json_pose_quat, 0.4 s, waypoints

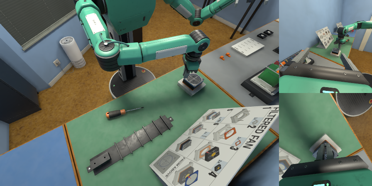R 599 49 89, 0 1 -100, -86 51 0, 8. L 542 466 324, 52 -83 -18, -85 -48 -23, 110. Base. Camera 884 -405 630, -49 27 -83, 53 85 -4
{"right": {"position": [0.599, 0.049, 0.089], "rotation": [0.003, -0.495, 0.869, 0.001], "gripper": 0.008}, "left": {"position": [0.542, 0.466, 0.324], "rotation": [0.241, 0.623, -0.451, 0.592], "gripper": 0.110}, "base": [0.000, 0.000, 0.000]}

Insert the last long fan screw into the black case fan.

{"right": {"position": [0.599, 0.049, 0.084], "rotation": [0.002, -0.495, 0.869, 0.001], "gripper": 0.000}, "left": {"rotation": [0.240, 0.623, -0.452, 0.592]}}
